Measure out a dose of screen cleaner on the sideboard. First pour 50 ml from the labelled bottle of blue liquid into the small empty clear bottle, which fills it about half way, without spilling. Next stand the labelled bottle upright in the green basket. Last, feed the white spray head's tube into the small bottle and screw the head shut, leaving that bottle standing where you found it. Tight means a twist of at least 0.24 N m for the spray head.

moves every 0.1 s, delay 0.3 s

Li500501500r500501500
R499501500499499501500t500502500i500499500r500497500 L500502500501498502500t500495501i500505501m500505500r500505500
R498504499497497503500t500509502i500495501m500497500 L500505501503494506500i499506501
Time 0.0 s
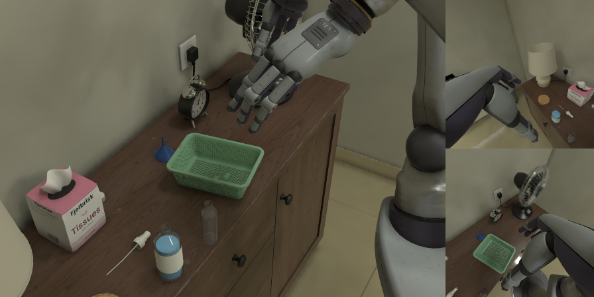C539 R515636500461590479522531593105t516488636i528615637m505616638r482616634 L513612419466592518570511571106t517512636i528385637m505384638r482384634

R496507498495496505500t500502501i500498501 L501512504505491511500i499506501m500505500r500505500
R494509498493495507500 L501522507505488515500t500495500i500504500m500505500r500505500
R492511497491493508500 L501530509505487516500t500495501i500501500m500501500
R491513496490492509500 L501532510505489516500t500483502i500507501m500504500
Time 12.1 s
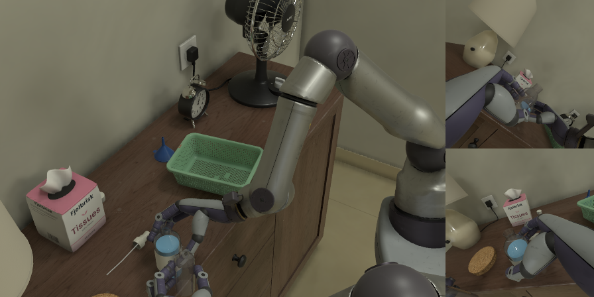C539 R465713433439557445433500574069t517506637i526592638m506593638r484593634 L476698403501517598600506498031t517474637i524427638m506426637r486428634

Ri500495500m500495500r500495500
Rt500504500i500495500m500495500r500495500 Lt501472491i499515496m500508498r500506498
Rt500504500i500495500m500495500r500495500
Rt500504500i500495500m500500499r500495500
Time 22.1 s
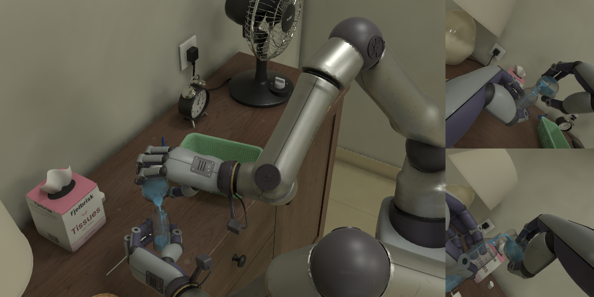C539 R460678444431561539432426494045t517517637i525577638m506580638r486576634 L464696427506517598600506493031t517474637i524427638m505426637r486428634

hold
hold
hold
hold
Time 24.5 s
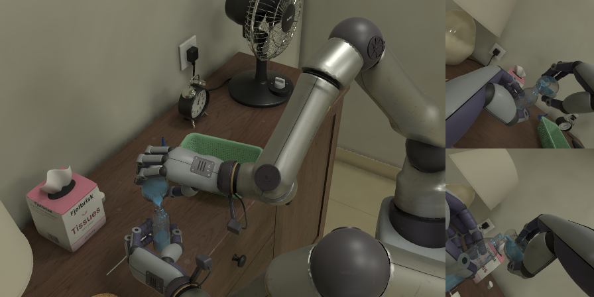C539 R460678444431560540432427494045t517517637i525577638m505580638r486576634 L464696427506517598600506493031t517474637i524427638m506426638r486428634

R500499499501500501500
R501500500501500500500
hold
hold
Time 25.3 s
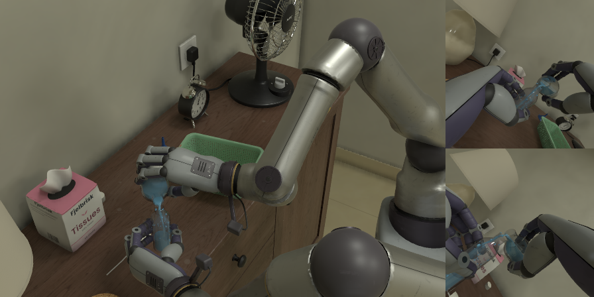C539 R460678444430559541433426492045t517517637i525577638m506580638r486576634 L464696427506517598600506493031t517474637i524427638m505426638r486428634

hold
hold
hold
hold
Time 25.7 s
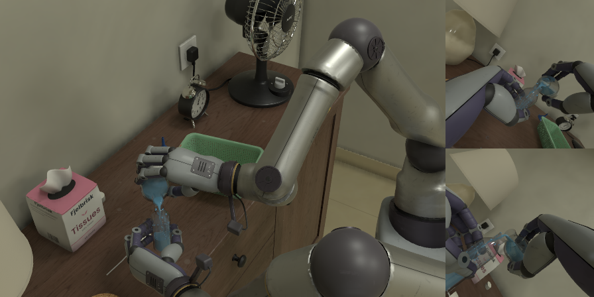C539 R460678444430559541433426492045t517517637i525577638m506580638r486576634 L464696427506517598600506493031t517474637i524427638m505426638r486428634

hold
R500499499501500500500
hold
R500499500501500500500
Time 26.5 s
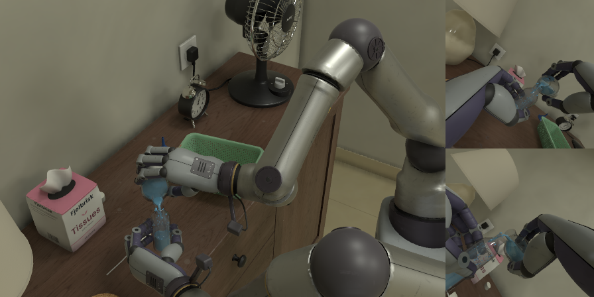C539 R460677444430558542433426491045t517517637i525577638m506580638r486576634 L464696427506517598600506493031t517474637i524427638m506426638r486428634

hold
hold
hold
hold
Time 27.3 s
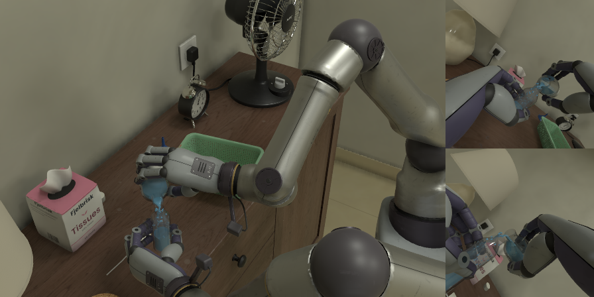C539 R460677444430558542434426491045t517517637i525577638m505580638r486576634 L464696427506517598600506493031t517474637i524427638m505426638r486428634

hold
hold
hold
hold
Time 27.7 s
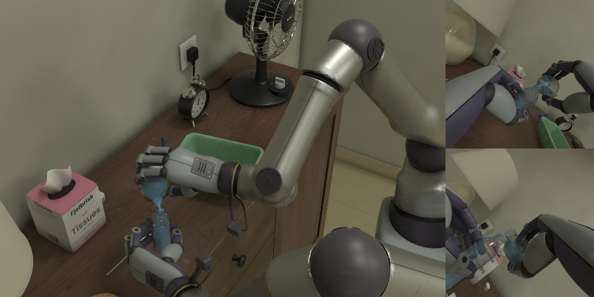C539 R460677444430558542434426491045t517517637i525577638m505580638r486576634 L464696427506517598600506493031t517474637i524427638m506426638r486428634

hold
hold
hold
hold
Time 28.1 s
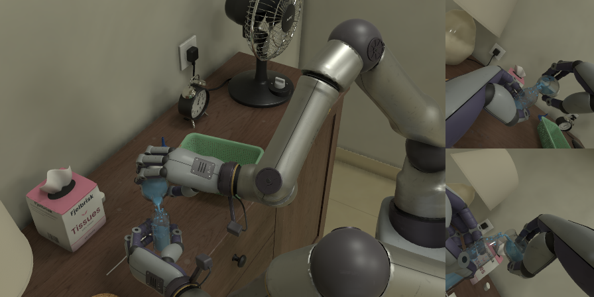C539 R460677444430558542434426491045t517517637i525577638m505580638r486576634 L464696427506517598600506493031t517474637i524427638m505426638r486428634

hold
hold
hold
hold
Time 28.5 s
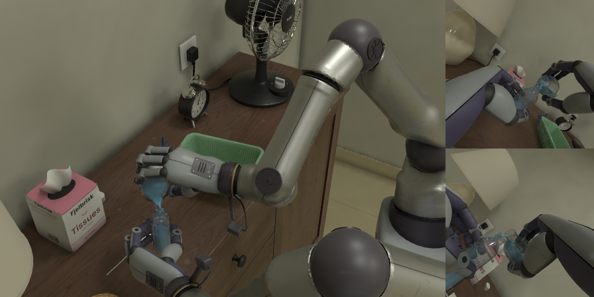C539 R460677444430558542434426491045t517517637i525577638m505580638r486576634 L464696427506517598600506493031t517474637i524427638m505426638r486428634

hold
hold
hold
hold
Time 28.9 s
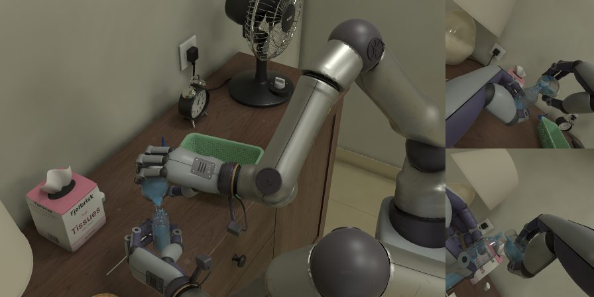C539 R460677444430558542434426491045t517517637i525577638m506580638r486576634 L464696427506517598600506493031t517474637i524427638m506426638r486428634

hold
hold
hold
hold
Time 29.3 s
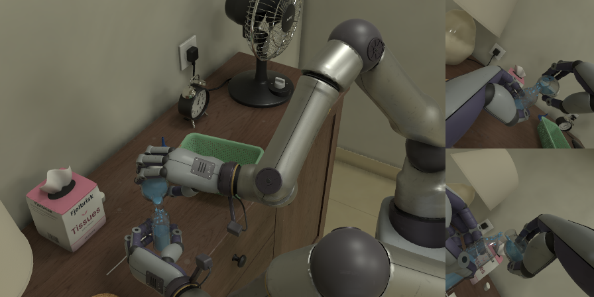C539 R460677444430558542434426491045t517517637i525577638m505580638r486576634 L464696427506517598600506493031t517474637i524427638m505426638r486428634

hold
hold
hold
hold
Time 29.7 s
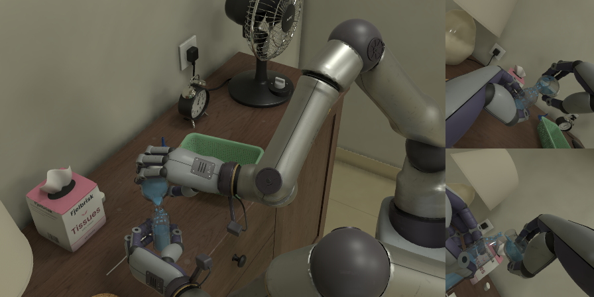C539 R460677444430558542434426491045t517517637i525577638m505580638r486576634 L464696427506517598600506493031t517474637i524427638m505426638r486428634

hold
hold
hold
hold
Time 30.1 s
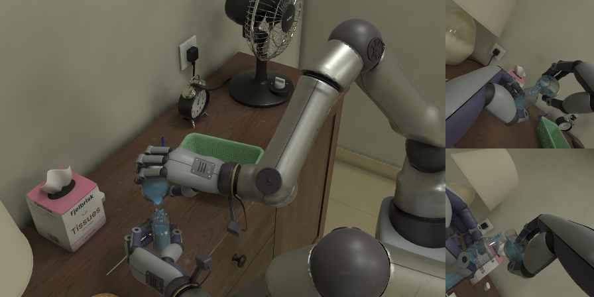C539 R460677444430558542434426491045t517517637i525577638m505580638r486576634 L464696427506517598600506493031t517474637i524427638m506426638r486428634

hold
R500502500496500499500
R500504501491500497500
R500504502487500496500
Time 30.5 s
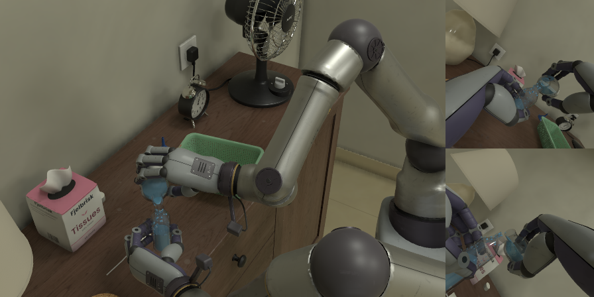C539 R460677444430558542434426491045t517517637i525577638m506580638r486576634 L464696427506517598600506493031t517474637i524427638m506426638r486428634

R500504501485500497500
R500503502484500497500
R500503503485500496500
R500502504487500496500
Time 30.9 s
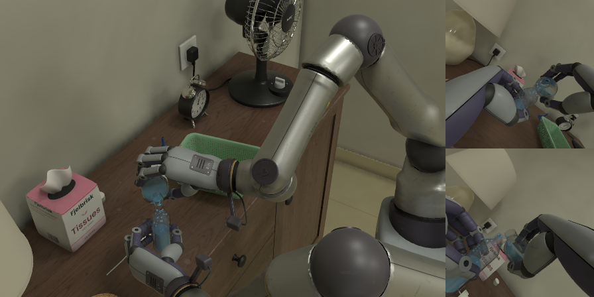C539 R460680444433566533430428502045t517517637i525577638m505580638r486576634 L464696427506517598600506493031t517474637i524427638m505426638r486428634

R499500503490500498500
R499499502495500499500
hold
R500500500500500500500
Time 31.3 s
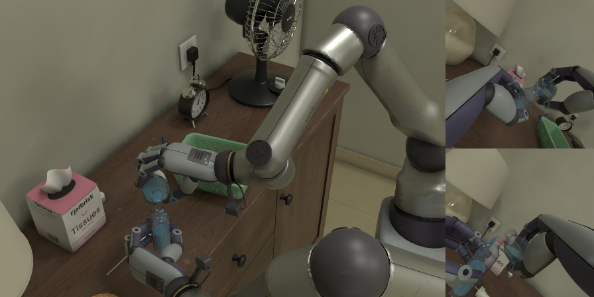C539 R460681444436575517427434517045t517517637i525577638m505580638r486576634 L464696427506517598600506493031t517474637i524427638m506426638r486428634

R501500500
hold
hold
hold
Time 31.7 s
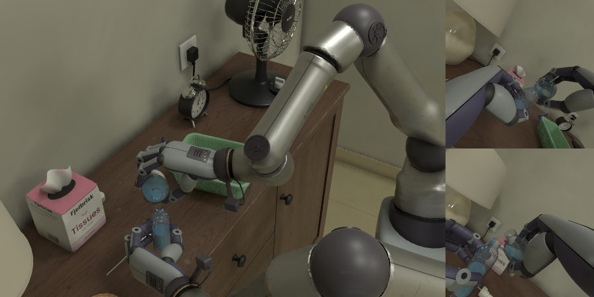C539 R460681445437576515427435519045t517517637i525577638m505580638r486576634 L464696427506517598600506493031t517474637i524427638m505426638r486428634

hold
hold
R499499504494500499500
R500498510488500498500
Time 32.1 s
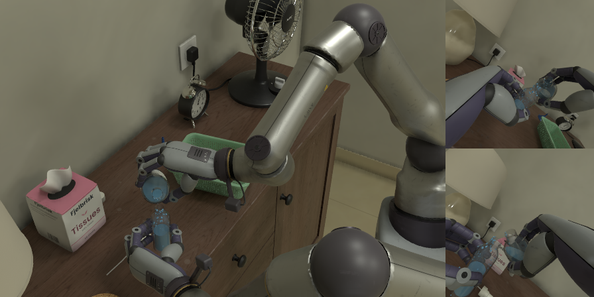C539 R460681445436576515427435518045t517517637i525577638m506580638r486576634 L464696427506517598600506493031t517474637i524427638m505426638r486428634

R503498520483500497500 L502500498
R505498527480499497500 L504500494500501500500
R508498531479499497500 L507500490
R510499533478499497500 L510500487499501500500
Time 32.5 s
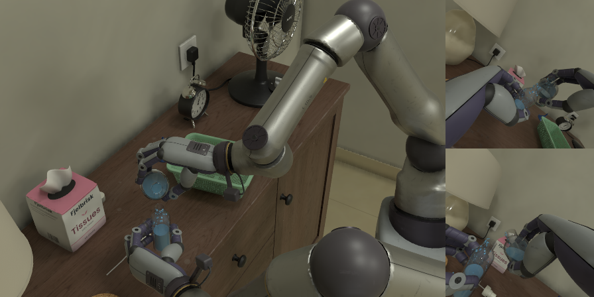C539 R460681447438578506425439526045t517517637i525577638m505580638r486576634 L464696427506517598600506493031t517474637i524427638m506426638r486428634

R511500534478498497500 L511500486499501499500
R512502535478498497500 L511500485499501499500
R513502535478497497500 L511500486499502499500
R513503534479497496500 L511500486
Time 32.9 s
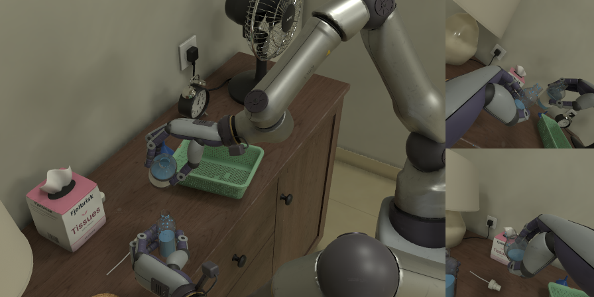C539 R463681460442579479422454542045t517517637i525577638m506580638r486576634 L467696423507518598599506492031t517474637i524427638m506426638r486428634

R513504532482497496500 L511500485500501499500
R513504529484497497500 L511500486500501499500
R512504527485497497500 L508499489
R512506526487496496500 L506500493
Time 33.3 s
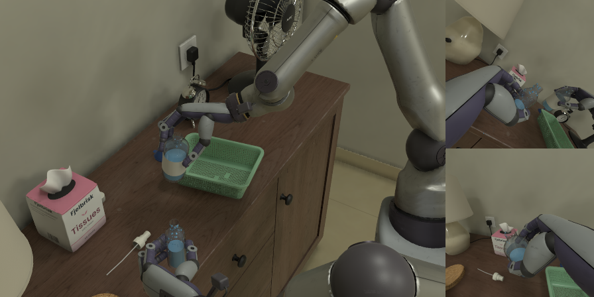C539 R469682474448570452418473550045t517517637i525577638m505580638r486576634 L472696417509519598599505490031t517474637i524427638m506426638r486428634

R513507526490495496500
R514509526492495496500
R513511524493494497500
R513515523495494497500
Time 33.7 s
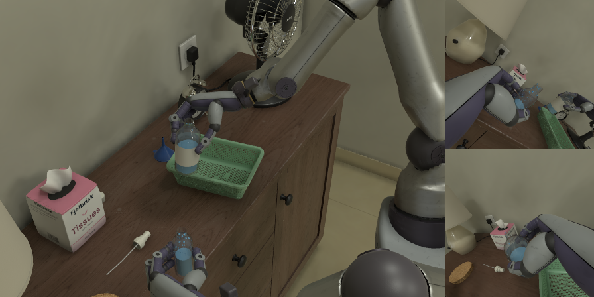C539 R475684484455562435413488548045t517517637i525577638m505580638r486576634 L475696412510519598599504490031t517474637i524427638m505426638r486428634

R514520523499494497500 L500500500
R514522522502494497500
R511525518502495497500
R508527513502497498500
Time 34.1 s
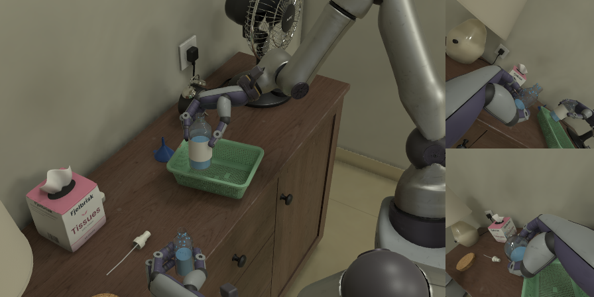C539 R481690495465558426409497541045t517517637i525577638m505580638r486576634 L475696412510519598599504489031t517474637i524427638m505426638r486428634

R506526510502497499500
R505523507502497499500
R503520505502499499500
R501518502
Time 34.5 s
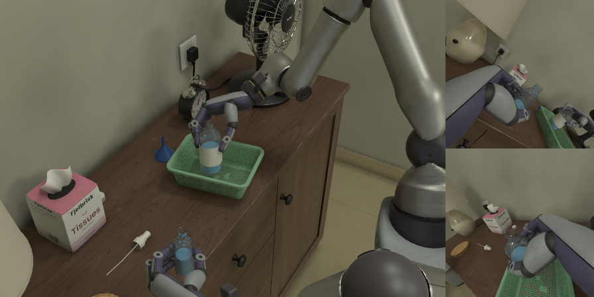C539 R486701502472561426406499535045t517517637i525577638m505580638r486576634 L475696412510519598599504489031t517474637i524427638m505426638r486428634

R500516500
R500511500
R500506500
hold
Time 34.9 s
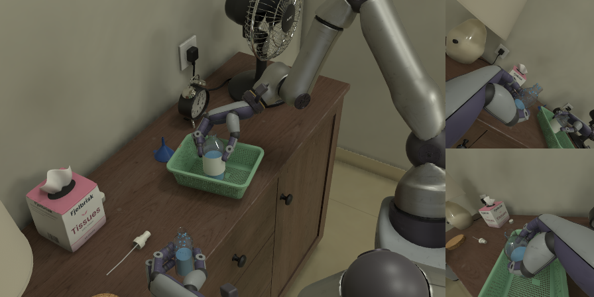C539 R487710504474563427406499533045t517517637i525577638m505580638r486576634 L475696412510519598599504489031t517474637i524427638m505426638r486428634

hold
Rt501517497i499490498m500494498r500498500
Rt499500500i500499500m500501500r500501500
Rt500499500i500501500
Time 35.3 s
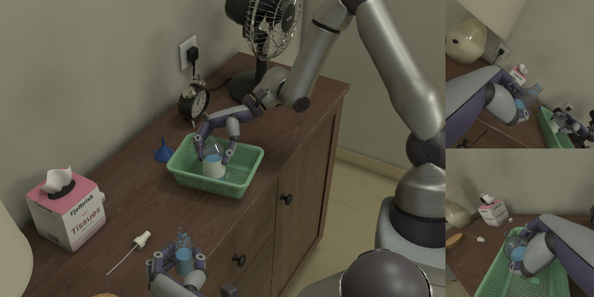C539 R487712504473563427406499533045t517517637i525577638m506580638r486576634 L475696412510519598599504489031t517474637i524427638m505426638r486428634

Rt500499500i500502500m500502500r500502500
Rt500499500i500502500m500502500r500503500
Rt500499500i500503500m500503500r500503500
Rt499495500i501510500m500508500r499512500
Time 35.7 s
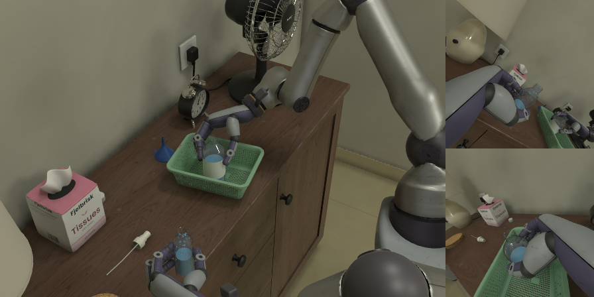C539 R487712504473563427406499534050t517513637i525579638m505581638r486577634 L475696412510519598599504489031t517474637i524427638m506426638r486428634

Rt499490499i501515499m500513499r499514500
R500500500t499490500i501515500m500514500r499516500
Rt500495500i501510500r499511500
Rt500499500m500504500
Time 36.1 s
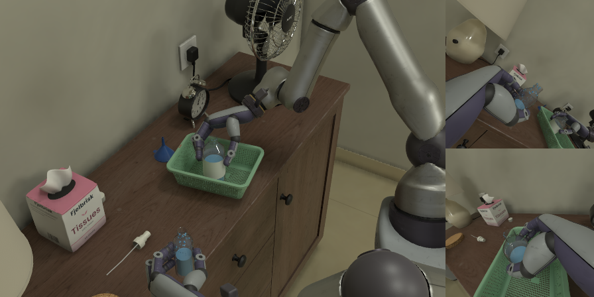C539 R487713504474563427406499534059t517511637i526586638m505587639r485585634 L475696412510519598599504489031t517474637i524427638m506426638r486428634

Rr500503500
R501496502
R502487506
R503477511501500500500
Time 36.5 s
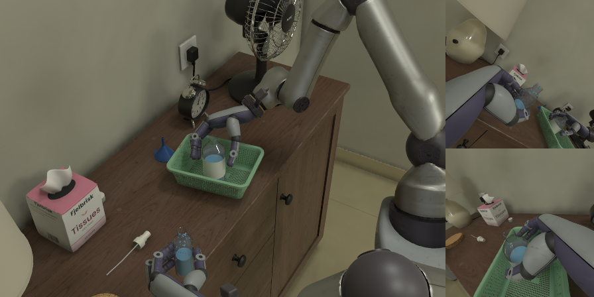C539 R487713504474563427406499534078t517504637i527598638m505599638r484598634 L475696412510519598599504489031t517474637i524427638m506426638r486428634

R505468514502500500500
R505462515503500500500
R505461514504501501500
R504461511506502501500
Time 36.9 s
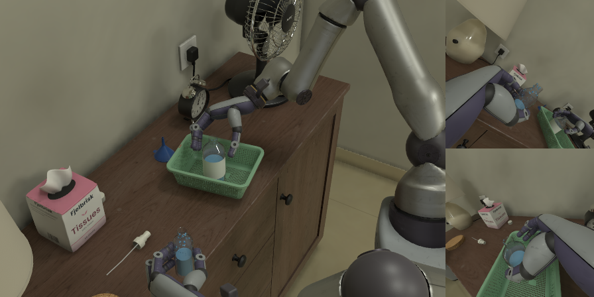C539 R488706507474564428406499533078t517504637i527598638m505599638r484599634 L475696412510519598599504489031t517474637i524427638m505426638r486428634

R502458508510502501500
R501457504513502502500
R500456501513502502500
R498460498512502503500
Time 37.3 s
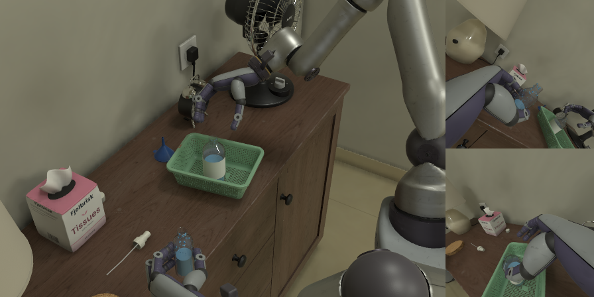C539 R490689512472569434406495535078t517504637i527598638m505599638r484599634 L475696412510519598599504489031t517474637i524427638m506426638r486428634

R497469495509502503500
R497481495505501502500
hold
hold
